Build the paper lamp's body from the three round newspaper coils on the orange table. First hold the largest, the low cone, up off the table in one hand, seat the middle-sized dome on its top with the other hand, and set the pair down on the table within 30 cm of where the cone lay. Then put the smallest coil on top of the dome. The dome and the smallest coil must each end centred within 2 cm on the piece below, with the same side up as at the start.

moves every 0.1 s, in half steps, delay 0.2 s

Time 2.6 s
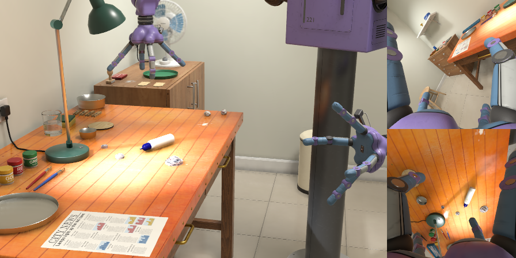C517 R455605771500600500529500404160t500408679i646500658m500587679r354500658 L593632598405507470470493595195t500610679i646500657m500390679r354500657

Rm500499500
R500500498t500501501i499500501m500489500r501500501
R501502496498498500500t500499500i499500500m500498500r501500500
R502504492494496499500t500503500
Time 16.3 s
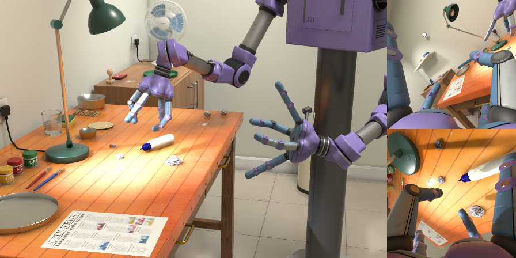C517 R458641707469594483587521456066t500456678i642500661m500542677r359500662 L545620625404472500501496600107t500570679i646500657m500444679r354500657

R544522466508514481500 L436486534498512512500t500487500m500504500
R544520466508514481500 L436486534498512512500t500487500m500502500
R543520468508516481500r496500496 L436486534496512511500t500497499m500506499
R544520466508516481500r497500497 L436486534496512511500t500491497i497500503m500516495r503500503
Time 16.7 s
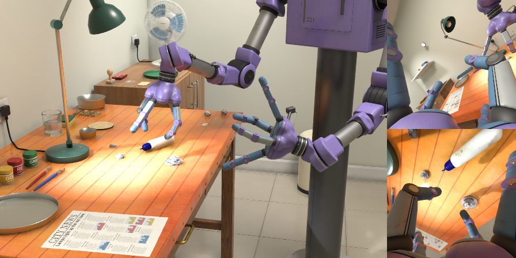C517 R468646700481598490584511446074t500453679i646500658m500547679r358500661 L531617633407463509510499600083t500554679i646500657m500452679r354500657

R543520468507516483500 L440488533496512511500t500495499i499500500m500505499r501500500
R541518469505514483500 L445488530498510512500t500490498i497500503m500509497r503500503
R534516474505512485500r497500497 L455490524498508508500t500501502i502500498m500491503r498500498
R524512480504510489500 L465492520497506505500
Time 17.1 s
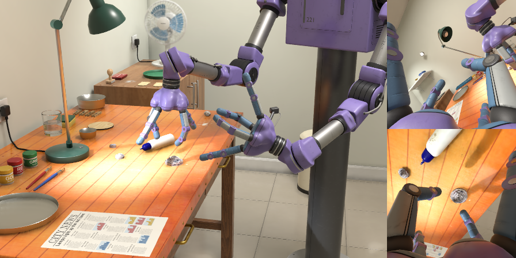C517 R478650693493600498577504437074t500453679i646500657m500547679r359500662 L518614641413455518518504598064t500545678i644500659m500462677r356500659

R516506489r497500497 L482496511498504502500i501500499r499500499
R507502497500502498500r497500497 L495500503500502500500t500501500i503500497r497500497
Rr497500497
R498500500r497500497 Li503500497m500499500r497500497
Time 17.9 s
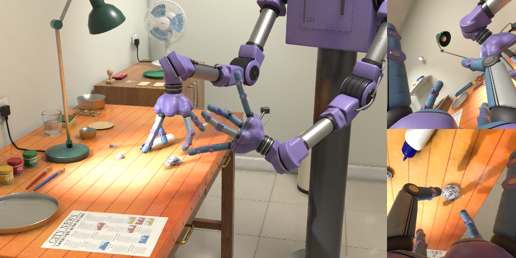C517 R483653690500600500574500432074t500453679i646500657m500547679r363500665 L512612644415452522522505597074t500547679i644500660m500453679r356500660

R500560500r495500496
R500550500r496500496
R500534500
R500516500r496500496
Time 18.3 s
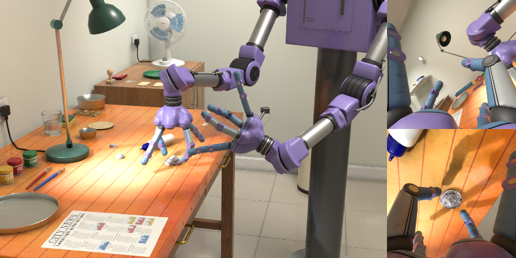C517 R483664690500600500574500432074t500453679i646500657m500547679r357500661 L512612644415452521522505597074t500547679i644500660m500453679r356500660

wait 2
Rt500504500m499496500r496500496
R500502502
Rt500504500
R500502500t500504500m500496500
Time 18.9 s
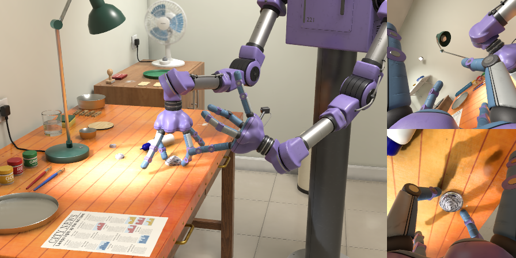C517 R483667690500600500574500432073t500454679i646500657m501546678r358500661 L512612644415452522522505597074t500547679i644500660m500453679r356500660

Rt500504500m500496500
Rt500504500
Rt500504500m500496500
Rt500504500
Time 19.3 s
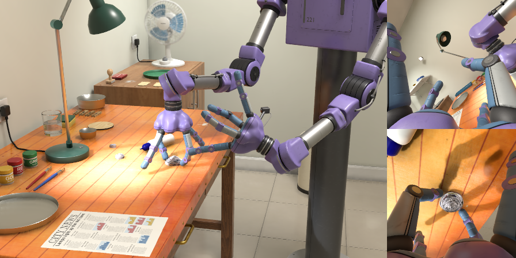C517 R483667690500600500574500432062t500459678i646500657m500541678r358500662 L512612644415452522522505597074t500547679i644500660m500453679r356500660

Rt500501500m500499500
Rt500503498i496500503m500495498r498500498
Rt500504498i493500506m500493497r502500502
Rt500505498i492500506r505500504
Ri492500506m500493498r505500504
Ri492500506r505500504
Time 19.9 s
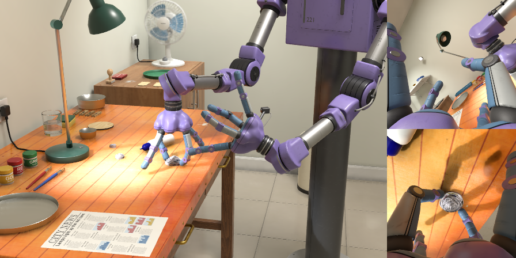C517 R483667690500600500574500432057t500462678i643500660m500539678r360500663 L512612644415452522522505597074t500547679i644500660m500453679r356500660

Ri492500505r504500503
Ri492500505
R500500500i492500505r502500501
R500496500i493500504
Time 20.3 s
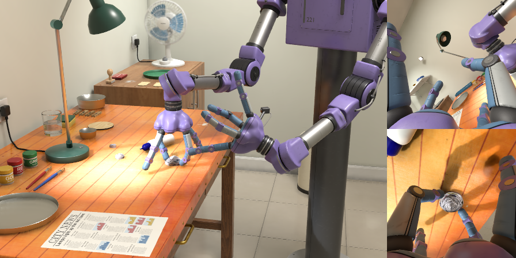C517 R483667690500600500574500432057t500462678i633500667m500539678r366500667 L512612644415452522522505597074t500547679i644500660m500453679r356500660

R500492500i494500504r502500501
R500482500i495500503r504500503
R500472500r505500503
R501448494
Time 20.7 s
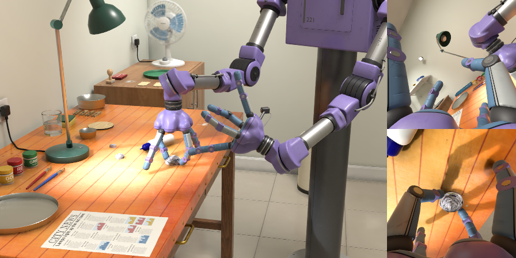C517 R483666690500600500574500432057t500462678i624500673m500539678r368500669 L512612644415452522522505597074t500547679i644500660m500453679r356500660

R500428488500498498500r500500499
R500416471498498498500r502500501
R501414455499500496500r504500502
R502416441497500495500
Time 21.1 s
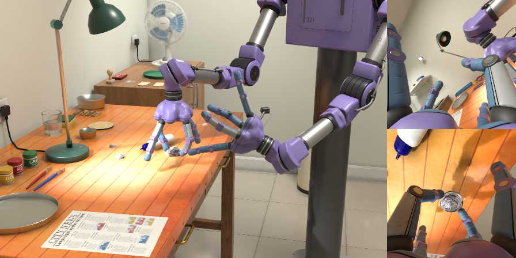C517 R483656689500600500574500433057t500462678i622500674m500539678r373500672 L512612644415452522522505597074t500547679i644500660m500453679r356500660

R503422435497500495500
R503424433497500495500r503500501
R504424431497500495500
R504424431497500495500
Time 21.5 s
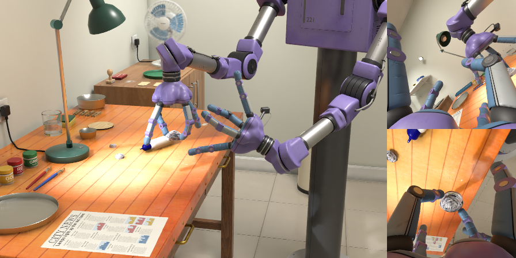C517 R483638677503600498574496433057t500462678i622500674m500539678r377500674 L512612644415452521522505597074t500547679i644500660m500453679r356500660

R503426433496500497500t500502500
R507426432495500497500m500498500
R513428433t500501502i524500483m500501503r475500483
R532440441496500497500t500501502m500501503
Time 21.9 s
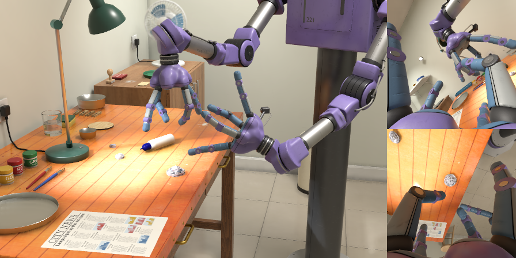C517 R484622663506600496574493433046t500467677i622500674m500533676r379500674 L512612644415452521522505597074t500547679i644500660m500453679r356500660

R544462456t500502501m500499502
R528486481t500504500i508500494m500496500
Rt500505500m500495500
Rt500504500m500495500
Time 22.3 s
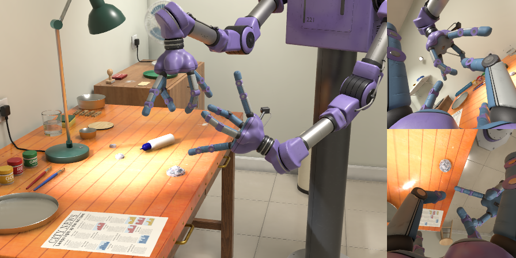C517 R490609650508600494574490433046t500468679i643500659m500533679r356500659 L512612644415452521522505597074t500547679i644500660m500453679r356500660

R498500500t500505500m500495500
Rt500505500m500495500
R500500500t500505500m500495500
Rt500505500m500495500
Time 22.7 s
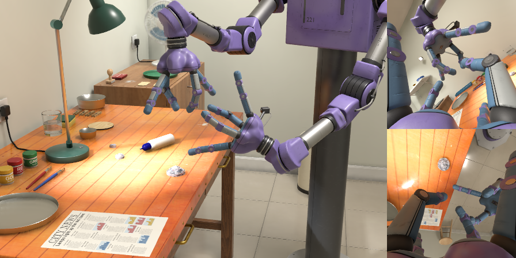C517 R491609650508599493574490433034t500474679i646500657m500528679r355500658 L512612644415452522522505597074t500547679i644500660m500453679r356500660

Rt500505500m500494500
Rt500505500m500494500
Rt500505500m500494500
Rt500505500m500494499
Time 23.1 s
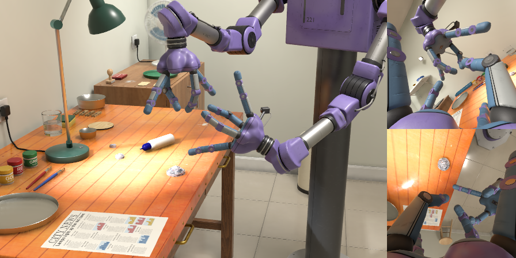C517 R491609650508599493574490433022t500480679i646500657m500522679r355500658 L512612644415452522522505597074t500547679i644500660m500453679r356500660

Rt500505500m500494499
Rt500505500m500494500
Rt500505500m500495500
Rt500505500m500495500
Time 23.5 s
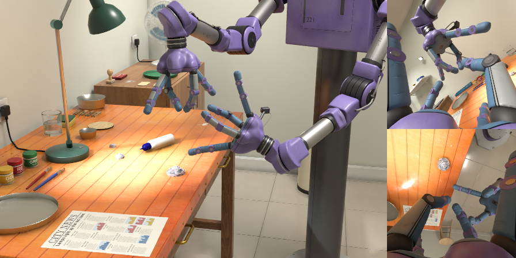C517 R491609650508599493574490433009t500486679i646500657m500515679r355500658 L512612644415452522522505597074t500547679i644500660m500453679r356500660

R500506502t500488500m500511500 L509500498
R496522507t500475500m500525500 L530500494
R495540513502500502500t500462502m500535501 L551500488
R494554519504500503500t500476500m500528500 L568500485
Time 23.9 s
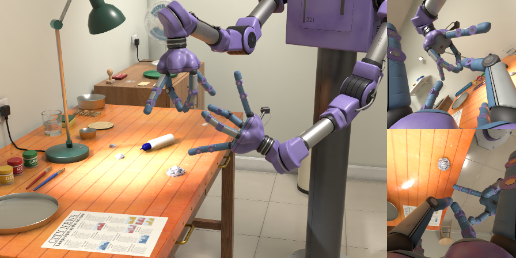C517 R491609650508599493574490433002t500489679i646500657m500511679r355500658 L513612644415452522522505597074t500547679i644500660m500453679r357500660

R492564521504500503500t500486499 L570500485
R489570524503500505500 L562500486
R491574527503500505500 L543498490
R493574525503500505500 L521500496
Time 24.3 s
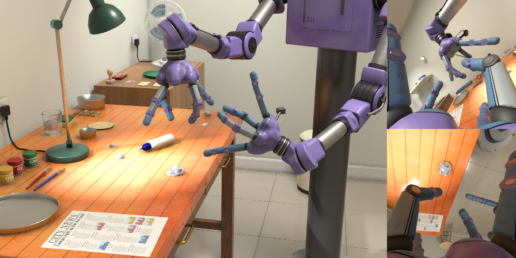C517 R490620653506600495574492433070t500455679i646500657m500544679r354500658 L526612641415452521522505598074t500547679i644500660m500453679r357500660

R491574525
R491574525501500504500
R491574527503500505500
R491570525503502505500
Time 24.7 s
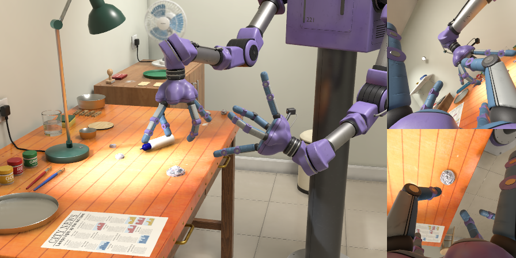C517 R488636659504600497574495433074t500453679i646500657m500547679r354500658 L532612640415452521522505597074t500547679i644500660m500453679r357500660

R492560521
R495548515502500502500
R496532511
hold
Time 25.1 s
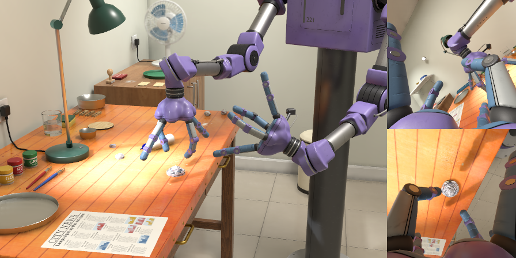C517 R486651664501600499573499432074t500453679i646500657m500547679r354500658 L532612640415452522522505597074t500547679i644500660m500453679r357500660

R500502502
hold
hold
R500516502
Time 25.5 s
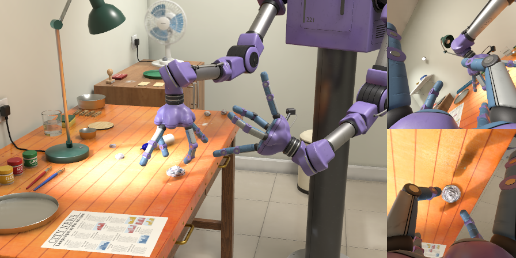C517 R485655666500600500574499432074t500453679i646500657m500547679r354500658 L532612640415452522522505597074t500547679i644500660m500453679r357500660

R499532504
R499544504
R500546502500500502500
R500538500
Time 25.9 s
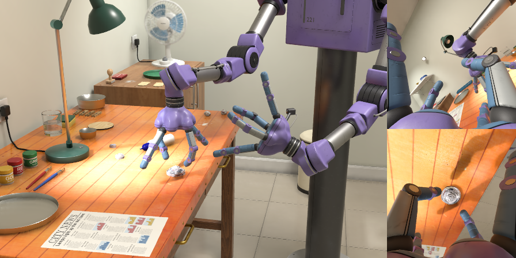C517 R485659666501600500574500432074t500453679i646500657m500547679r354500658 L532612640415452522522505597074t500547679i644500660m500453679r357500660

R500526500
R498512500
hold
hold
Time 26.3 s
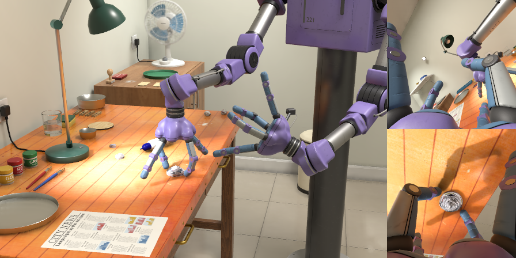C517 R485667666500600500574500433074t500453679i646500657m500547679r354500658 L532612640415452521522505597074t500547679i644500660m500453679r357500660

Rt500504500m499496500
R500502500
R500500500t500505500m499496500
Rt500504500m500496500
Rt500504500m500496500
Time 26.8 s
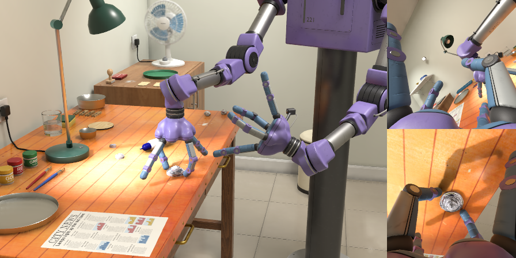C517 R485667666500600500574500433069t500456679i646500657m500544678r354500658 L532612640415452522522505597074t500547679i644500660m500453679r357500660

Rt500504500m500496500
Rt500504500m500496500
Rt500501500m500499500
Rt500503499i498500502m500495498r503500503
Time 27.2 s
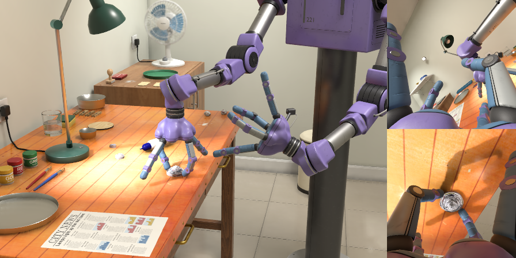C517 R485667666500600500574500432060t500461679i646500657m500540679r354500658 L532612640415452522522505597074t500547679i644500660m500453679r357500660

Rt500504498i494500505m500493497r507500506
Rt500506498i491500508m500492497r508500506
Ri492500507r508500506
Ri492500506r508500506
Rt500505498r508500505
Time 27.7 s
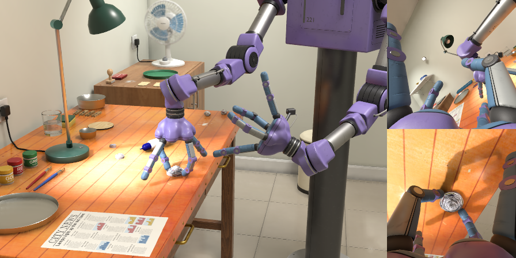C517 R485667666500600500574500432058t500462679i641500662m500539678r360500662 L532612640415452522522505597074t500547679i644500660m500453679r357500660

Rr508500505
Ri501500499r508500505
Ri503500498r506500504
R500498500r506500504
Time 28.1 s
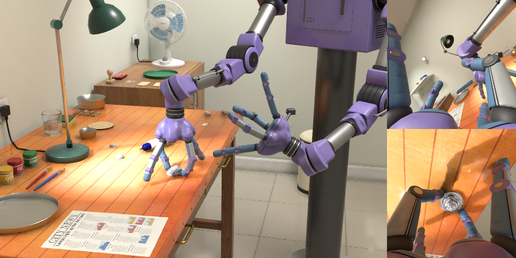C517 R485667666500600500574500432058t500462679i629500671m500539678r370500669 L532612640415452522522505597074t500547679i644500660m500453679r357500660

R500494500r505500503
R500490500
R500486500
R500482500
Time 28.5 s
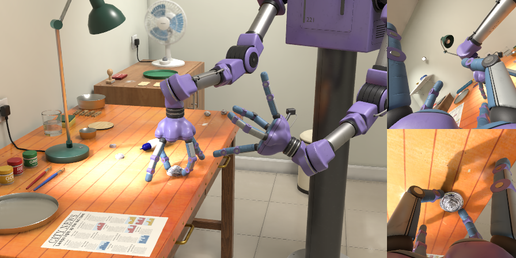C517 R485666666500600500574500432058t500462679i630500670m500539678r377500674 L532612640415452522522505597074t500547679i644500660m500453679r357500660

R500478500
R500486500
hold
R500500500
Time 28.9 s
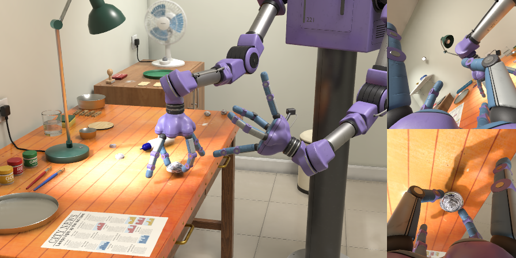C517 R485663666500600500574500432058t500462679i631500670m500539678r378500674 L532612640415452522522505597074t500547679i644500660m500453679r357500660

hold
hold
R500496500
R500492500
R500484500
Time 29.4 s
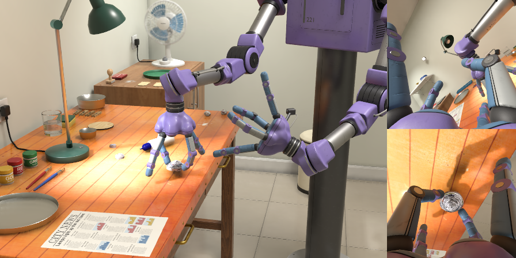C517 R485662666500600500574500432058t500462679i631500670m500539678r378500674 L532612640415452522522505597074t500547679i644500660m500453679r357500660

R500474500
R503452496
R505432495
R509416484498500498500
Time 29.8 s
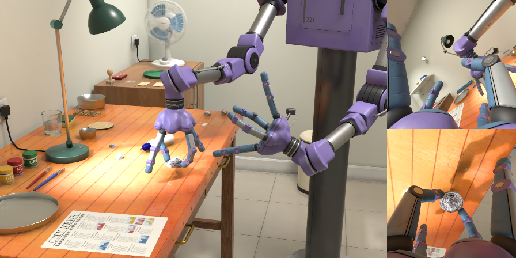C517 R485658666500600500574500432058t500462679i631500670m500539678r378500674 L532612640415452522522505597074t500547679i644500660m500453679r357500660

R515410475499500496500
R521408465499500494500
R526410462497500493500 L498500500
R526412460495500495500 L481500504
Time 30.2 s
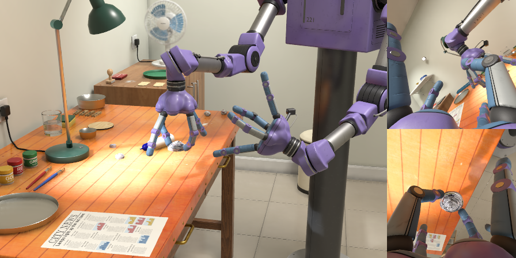C517 R487642663501600498574499432058t500462679i631500670m500539678r378500674 L532612640415452522522505597074t500547679i644500660m500453679r357500660

R526414460495500495500 L459500510
R524418462497500493500 L436500514
R524424464497500493500 L425500516
R520440469497500495500 L432500515
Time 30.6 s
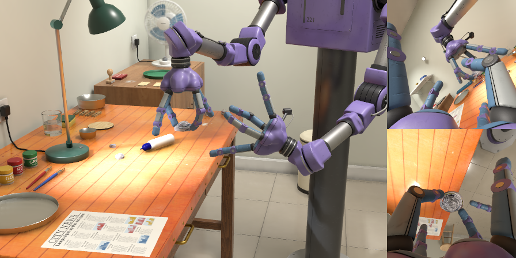C517 R493622655504600495573494432058t500462679i631500670m500539678r378500674 L528612641415452522522505597074t500547679i644500660m500453679r357500660

R512456480 L447500512
R506478491 L470500508
R503494496
hold
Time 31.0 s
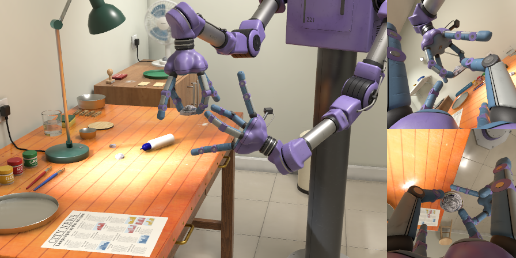C517 R497609648507600493573491432058t500462679i631500670m500539678r378500674 L513612644416451522522505597074t500547679i644500660m500453679r357500660

hold
L479500502500500498500
L460500508502500498500
L449500510
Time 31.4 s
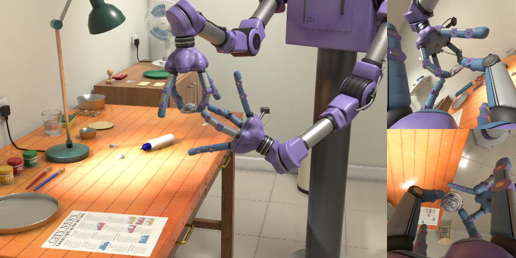C517 R497608648507600493573490433058t500462679i631500670m500539678r378500674 L512612645415452522522505597074t500547679i644500660m500453679r357500660

L453500511
L462498507
L472500507
L485500503
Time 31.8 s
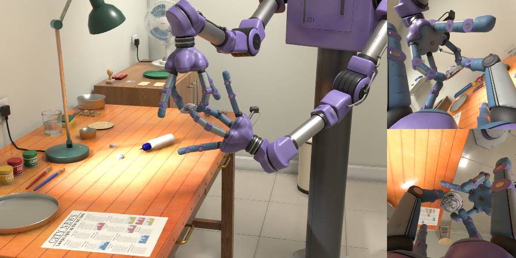C517 R497608648507600493573490433058t500462679i631500670m500539678r378500674 L503612646415451521522504598074t500547679i644500660m500453679r357500660

hold
hold
hold
hold
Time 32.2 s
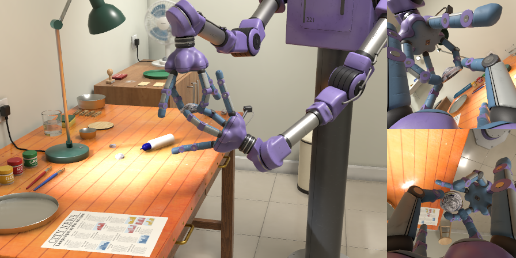C517 R497608648507600493573490433058t500462679i631500670m500539678r378500674 L499612647415452521522504598074t500547679i644500660m500453679r357500660

Lt500494500i502500498m500507500r497500498
Lt500499500m500503499
Lt500496499i500500499m500507498r500500499
Lt500495500i503500497m500506500r499500499
Lt500496500m500504500
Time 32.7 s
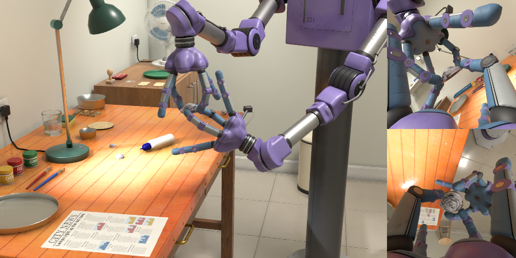C517 R497608648507600493573490433058t500462679i631500670m500539678r378500674 L499612647415452521522504598067t500544679i643500661m500457679r355500658

Lt500496501m500498501
Lt500501500m500501500
Lt500497499i503500497m500506498r502500502
Lt500495497i498500501m500511496r507500506
Li494500505r508500506
